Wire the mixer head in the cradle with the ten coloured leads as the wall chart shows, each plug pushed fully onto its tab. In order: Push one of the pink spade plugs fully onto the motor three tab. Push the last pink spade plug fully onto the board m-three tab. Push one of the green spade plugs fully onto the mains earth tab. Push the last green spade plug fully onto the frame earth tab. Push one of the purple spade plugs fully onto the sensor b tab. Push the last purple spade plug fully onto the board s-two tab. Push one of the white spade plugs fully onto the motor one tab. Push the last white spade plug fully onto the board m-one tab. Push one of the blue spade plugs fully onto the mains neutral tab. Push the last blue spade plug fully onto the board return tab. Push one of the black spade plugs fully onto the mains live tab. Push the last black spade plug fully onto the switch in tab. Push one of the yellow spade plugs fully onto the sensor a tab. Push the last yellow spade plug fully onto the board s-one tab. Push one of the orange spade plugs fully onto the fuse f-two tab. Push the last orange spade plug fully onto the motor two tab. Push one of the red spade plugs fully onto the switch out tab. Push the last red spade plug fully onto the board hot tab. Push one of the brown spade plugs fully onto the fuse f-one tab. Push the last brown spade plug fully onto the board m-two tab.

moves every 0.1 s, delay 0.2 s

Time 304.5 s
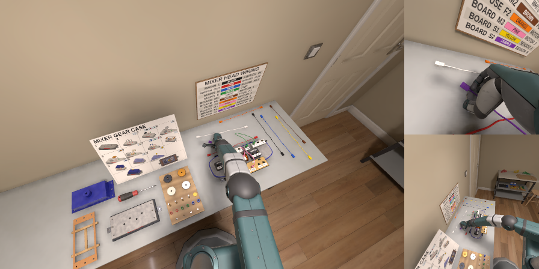C558 R521733378476597506524500597001t518535607i518560608m507543574e534624280 E582558

hold
Ri501495500
Ri500495500
Rt500501500i500495500
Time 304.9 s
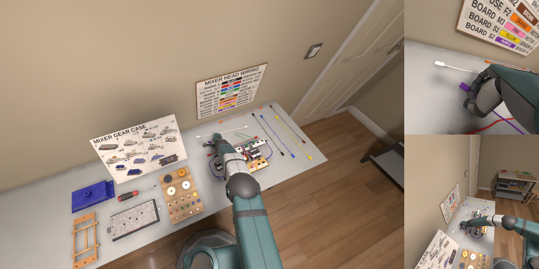C558 R521733378476597506524500597000t518538607i519556608m507543574e534624280 E582558

Rt500503500i501495499
Rt500505499i501495498
hold
Rt500505497i501495497
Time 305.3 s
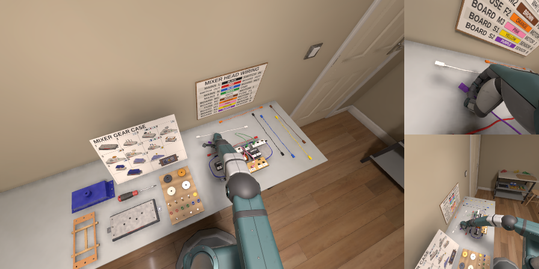C558 R521733378476597506524500597000t518539607i519552609m507543574e534624280 E582558

Rt502516489i503485489m500500498
Rt504525480i505478480m500500497
Rt503523482i504479482m500500497
Rt503519486i504482486m500500497
